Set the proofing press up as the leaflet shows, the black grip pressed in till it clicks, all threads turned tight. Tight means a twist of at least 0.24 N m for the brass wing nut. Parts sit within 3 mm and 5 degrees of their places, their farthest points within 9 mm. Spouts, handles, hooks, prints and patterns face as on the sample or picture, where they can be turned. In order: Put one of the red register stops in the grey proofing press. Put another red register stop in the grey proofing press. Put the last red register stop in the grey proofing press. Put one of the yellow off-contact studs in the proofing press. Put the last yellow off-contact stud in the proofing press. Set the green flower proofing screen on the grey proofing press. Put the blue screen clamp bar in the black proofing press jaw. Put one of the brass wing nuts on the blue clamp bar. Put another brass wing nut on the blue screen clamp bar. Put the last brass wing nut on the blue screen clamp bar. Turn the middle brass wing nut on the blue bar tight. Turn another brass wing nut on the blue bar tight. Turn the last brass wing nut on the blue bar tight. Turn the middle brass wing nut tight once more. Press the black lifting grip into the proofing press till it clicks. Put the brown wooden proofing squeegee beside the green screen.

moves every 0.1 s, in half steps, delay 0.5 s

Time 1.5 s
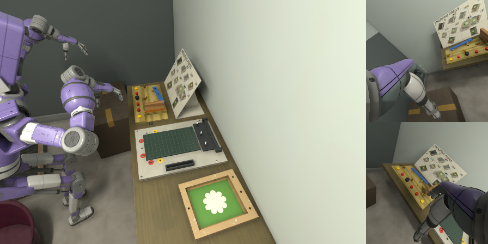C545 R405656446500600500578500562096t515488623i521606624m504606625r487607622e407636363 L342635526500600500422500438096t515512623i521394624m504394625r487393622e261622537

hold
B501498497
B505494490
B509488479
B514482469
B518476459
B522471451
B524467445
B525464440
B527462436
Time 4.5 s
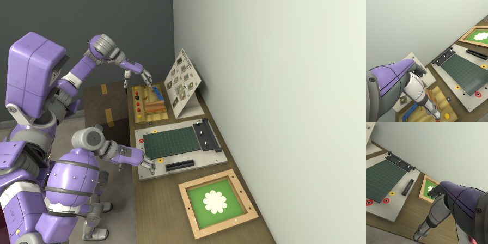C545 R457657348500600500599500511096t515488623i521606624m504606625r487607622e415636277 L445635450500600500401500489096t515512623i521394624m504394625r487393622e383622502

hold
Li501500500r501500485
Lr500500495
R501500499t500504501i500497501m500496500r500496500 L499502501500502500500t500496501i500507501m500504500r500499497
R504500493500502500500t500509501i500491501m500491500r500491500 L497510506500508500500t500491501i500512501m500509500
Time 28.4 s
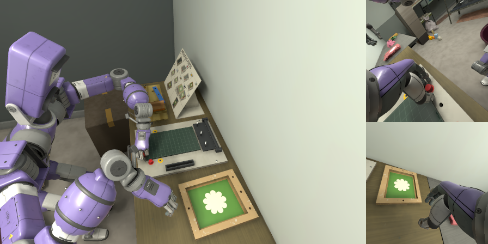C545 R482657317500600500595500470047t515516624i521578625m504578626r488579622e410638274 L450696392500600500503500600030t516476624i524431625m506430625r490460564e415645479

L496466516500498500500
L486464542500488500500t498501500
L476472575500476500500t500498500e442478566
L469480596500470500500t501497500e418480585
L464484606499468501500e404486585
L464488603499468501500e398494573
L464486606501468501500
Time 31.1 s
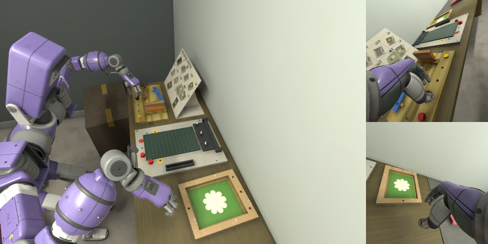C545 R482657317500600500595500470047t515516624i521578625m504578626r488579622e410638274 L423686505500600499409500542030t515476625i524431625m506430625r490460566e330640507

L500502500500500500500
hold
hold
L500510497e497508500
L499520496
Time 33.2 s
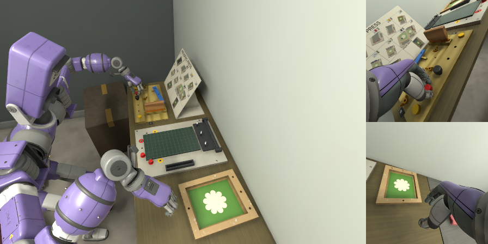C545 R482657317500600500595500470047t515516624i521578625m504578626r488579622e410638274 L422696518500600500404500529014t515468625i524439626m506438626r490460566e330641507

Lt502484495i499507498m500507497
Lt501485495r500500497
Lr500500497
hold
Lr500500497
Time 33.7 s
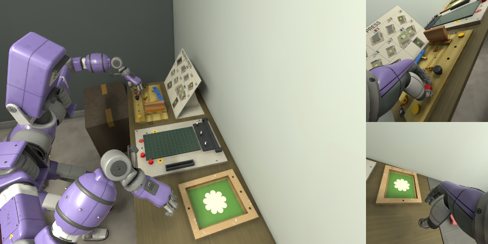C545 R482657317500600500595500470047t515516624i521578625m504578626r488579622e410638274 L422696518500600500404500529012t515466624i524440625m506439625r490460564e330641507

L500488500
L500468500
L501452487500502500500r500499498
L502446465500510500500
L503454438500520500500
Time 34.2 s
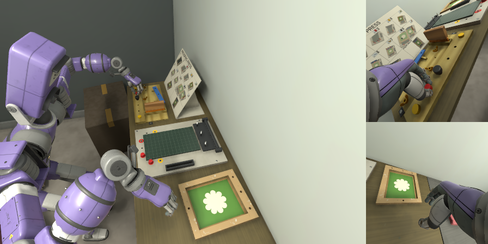C545 R482657317500600500595500470047t515516624i521578625m504578626r488579622e410638274 L422696518500600500404500529011t515465624i524440625m506439625r490460559e330641507

L503470418500530500500r500499499
L503488404499536501500
L502496397499538501500e517506506
L502500394500538500500r499499499
L505500391500540500500
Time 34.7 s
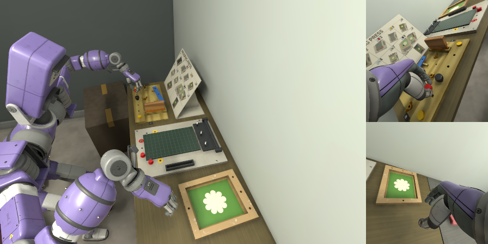C545 R482657317500600500595500470047t515516624i521578625m504578626r488579622e410638274 L423685511500600500407500536011t515465624i524440625m506439625r490459557e329640507

L507502391499538501500
L510502391497538500500
L514502395499538499500
L520504398500538500500
L526506398499538501500
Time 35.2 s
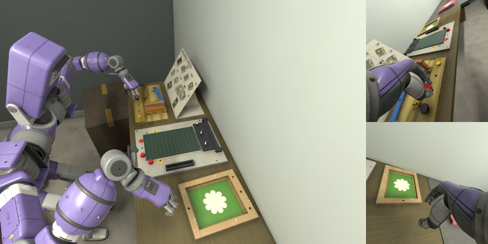C545 R482657317500600500595500470047t515516624i521578625m504578626r488579622e410638274 L424684485500600501424499565011t515465624i524440625m506439625r489457556e334641508

L531508398499538501500
L537510398499538499500e613496489
L538510403499538499500e610494481
L540508398499538499500e616494469
L538510400500538500500e613500461
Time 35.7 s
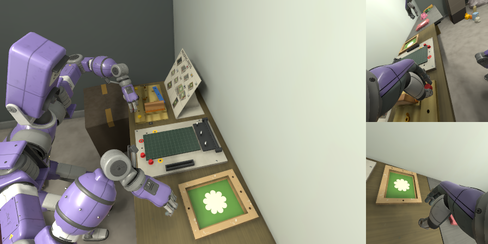C545 R482657317500600500595500470047t515516624i521578625m504578626r488579622e410638274 L428685457499600501450499587011t515465624i524440625m506439625r489457556e353640510

L536510405500536500500e608504452
L534512412500534500500e599506447
L527514431499526499500
L516520459499514499500t502486496i498507497
L507518482499506499500
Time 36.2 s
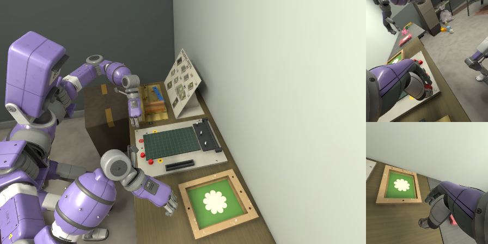C545 R482657317500600500595500470047t515516624i521578625m504578626r488579622e410637274 L440688428500600501487499599011t515465624i524440625m506439625r489457556e383639504

L501512496
hold
hold
hold
L501502501
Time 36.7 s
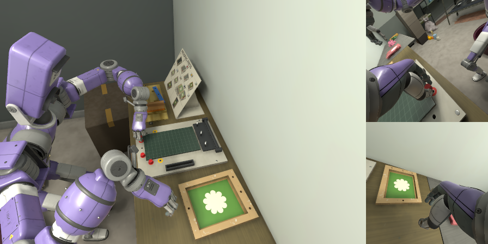C545 R482657317500600500595500470047t515516624i521578625m504578626r488579622e410638274 L445692416500600500503500600011t516465625i524440625m506439625r489457556e400642495

L501504504
L501508504
L501508501
L500508500
L499506499
hold
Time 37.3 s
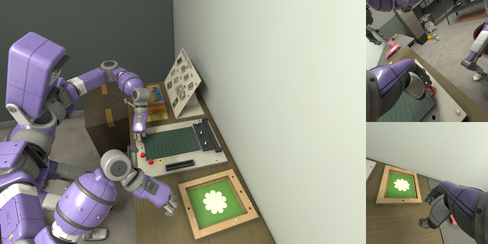C545 R482657317500600500595500470047t515516624i521578625m504578626r488579622e410638274 L445692416500600500503500600011t516465625i524440625m506439625r489457556e400642495

L500502500
hold
hold
L500508500
L500514500
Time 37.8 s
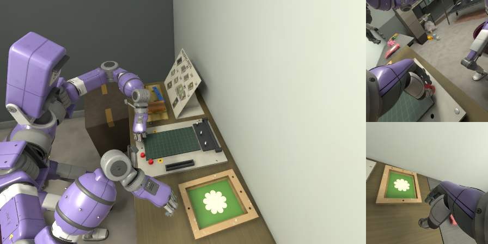C545 R482657317500600500595500470047t515516624i521578625m504578626r488579622e410638274 L445694416500600500503500600011t516465625i524440625m506439625r489457556e400643495

L500512500
hold
hold
hold
Lt500493498i499504499m500504499
Lt500499500i500501500m500501500
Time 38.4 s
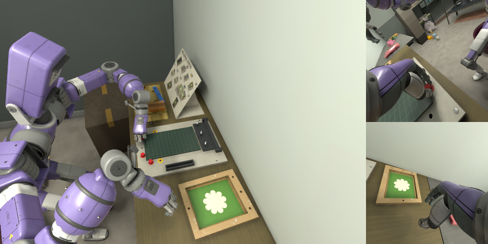C545 R482657317500600500595500470047t515516624i521578625m504578626r488579622e410638274 L445696416500600500503500600011t516465625i524440625m506439625r489457556e400644495

Lt500501500i500499500m500499500
Lt500501500i500498500m500498500
Lt500502500i500497500m500497500
Lt500502500i500497500m500497500
Lt500509500i500492500m500493500r500501504
Lt500508499i500494500m500495499r500501505
Lt500506499r501501505
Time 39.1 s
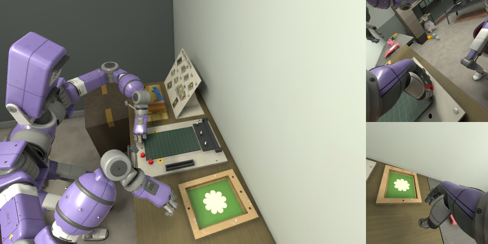C545 R482657317500600500595500470047t515516624i521578625m504578626r488579622e410638274 L445696416500600500503500600014t515467625i524439625m506438626r489457556e400644495

Lr501501505
Lr500501505
Lt499501500r500501504
hold
hold
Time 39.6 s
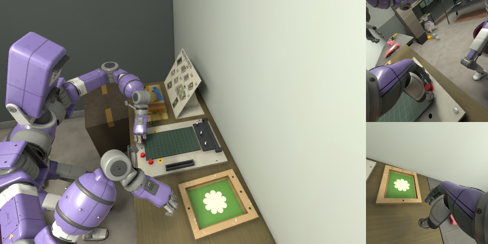C545 R482657317500600500595500470047t515516624i521578625m504578626r488579622e410638274 L445696416500600500503500600029t516475625i524431625m506431625r489458560e400644495

L500482506t499502500i500499500m500499500
L497464514500498500500
L493468530500486500500
L491480545500472500500e449484534
L489490559500464500500t500499500r500500501e433486541
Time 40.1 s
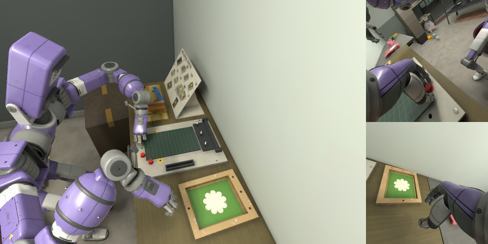C545 R482657317500600500595500470047t515516624i521578625m504578626r488579622e410638274 L445696416500600500503500600030t516476624i524431625m506431625r490459565e400644495

L488494568500460500500e425490541
L487498572500460503500
L487496572500460500500
L486498571500462500500
L486498571500462500500
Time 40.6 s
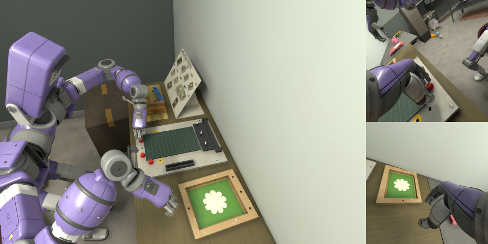C545 R482657317500600500595500470047t515516624i521578625m504578626r488579622e410637274 L443690424500600500490500599033t515477624i524430625m506430625r490459565e390640501

L488498571500462500500
L488498571501460501500
L487500566501462501500
L490502561500464500500
L491510545500474500500
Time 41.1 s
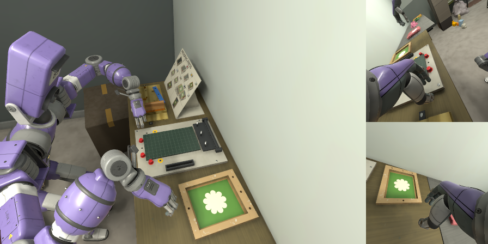C545 R482657317500600500595500470047t515516624i521578625m504578626r488579622e410638274 L440689442500600500455500589032t515476624i524430625m506430625r490459566e369640509

L496516527500488500500
L499514513501496501500
hold
hold
hold
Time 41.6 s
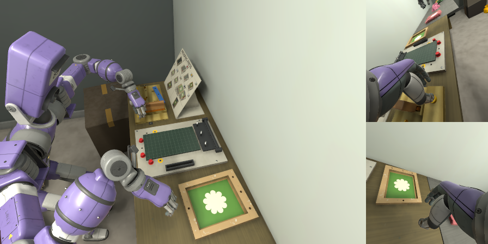C545 R482657317500600500595500470047t515516624i521578625m504578626r488579622e410638274 L436690460500600499427500568032t515476624i524430625m506430625r490459566e354640510

L499510499
L499522499
L499526499
L499524499
L500514500
hold
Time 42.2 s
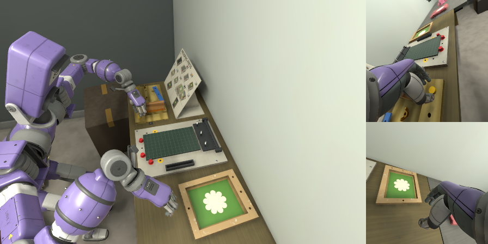C545 R482657317500600500595500470047t515516624i521578625m504578626r488579622e410638274 L436691462499600500426500567032t515476624i524430625m506430625r490459566e353640510

hold
Lt500496500i499504500m500504500
hold
L500502500i500505500m500504500
Lt500497500i500505500m500504500
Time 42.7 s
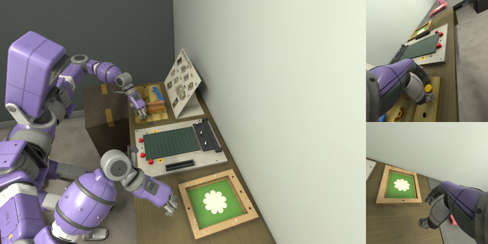C545 R482657317500600500595500470047t515516624i521578625m504578626r488579622e410638274 L436696461499600500426500567032t515476624i524430625m506430625r490459566e353641510

Lt500497500i500505500m500504500
L500502500500500500500t500497500i500505500m500504500
Lt500497501i500506500m500504501
Lt500497501i500506500m500504501
Lt500501500i500506500m500505500
Lt500497499i499502499m500502499
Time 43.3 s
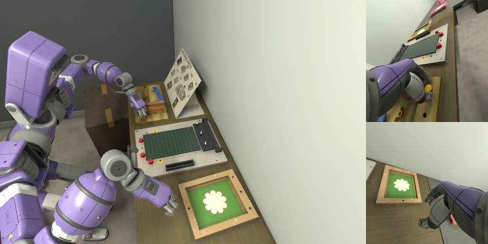C545 R482657317500600500595500470047t515516624i521578625m504578626r488579622e410638274 L436696461500600500426500567022t515472624i524434626m506435625r490459566e353641510

Lt501491497i499503498m500503498r500500498
Lt501485496i499504498m500504498r500500497
Lt501484495i499506498m500505497
Lt501486496r500500497
Lr500500497
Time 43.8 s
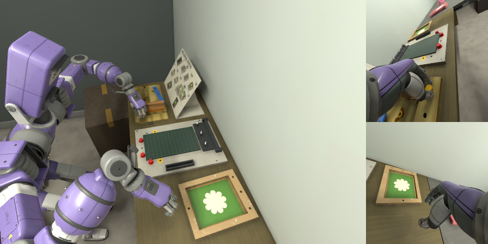C545 R482657317500600500595500470047t515516624i521578625m504578626r488579622e410638274 L436696461500600500426500567016t515471625i524441626m506440626r490459566e353641510

hold
Lm500506498r500500497
L500492497
L501474496
L511462477500494500500r500499497
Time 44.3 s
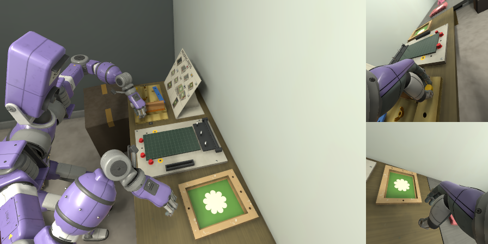C545 R482657317500600500595500470047t515516624i521578625m504578626r488579622e410638274 L436696461500600500426500567013t515468624i524440625m506440625r490459563e353641510

L526466446500486500500
L537478421500480500500
L543486410500476500500r500499499e592492488
L546488404501474499500
L546488401500474497500
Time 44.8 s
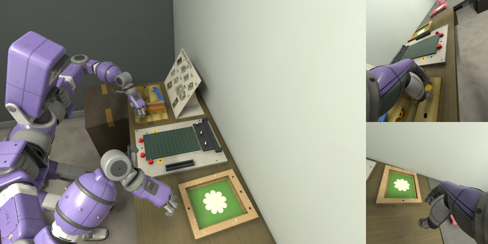C545 R482657317500600500595500470047t515516624i521578625m504578626r488579622e410638274 L436693461500600500425500566013t515468624i524440625m506439625r490459559e354640510

L544490403499474499500
L544490403499474501500
L544490403500474500500e612486434
L547490400499474499500
L546490404499474499500
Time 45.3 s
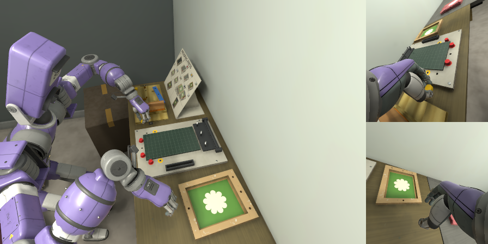C545 R482657317500600500595500470047t515516624i521578625m504578626r488579622e410638274 L447688439500600501414499551013t515468624i524440625m506439625r490458556e378639506

L544490403499474499500
L544490403500474500500e582488398
L543494404500474500500e572488391
L540504412501476499500e557496401
L534520427500480497500e543508412
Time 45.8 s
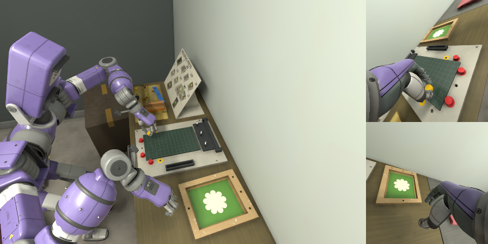C545 R482657317500600500595500470047t515516624i521578625m504578626r488579622e410638274 L459686414499600500404499530013t515468624i524440625m506439625r490458556e407637488

L523534452499488499500e526518441
L511540475e513520468
L503532492
L500516500
hold
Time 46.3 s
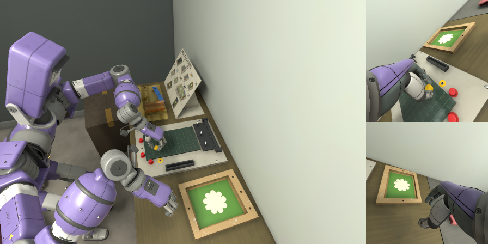C545 R482657317500600500595500470047t515516624i521578625m504578626r488579622e410638274 L470685390499600500400499507013t515468624i524440625m506439625r490458556e425635463

hold
hold
L500504500
L500510500
L500512500
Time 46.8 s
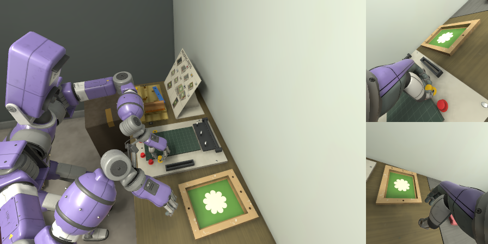C545 R482657317500600500595500470047t515516624i521578625m504578626r488579622e410638274 L473692385500600500400500503013t515468624i524440625m506439625r490458556e426639459

L500510500
hold
hold
hold
L500508500
L500516500
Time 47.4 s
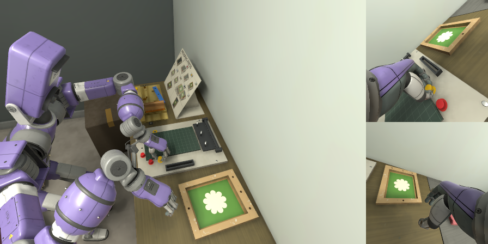C545 R482657317500600500595500470047t515516624i521578625m504578626r488579622e410638274 L473694385500600500400500504013t515468624i524440625m506439625r490458556e426640459

hold
L500504500
hold
hold
Lt501494499i499503499m500503499
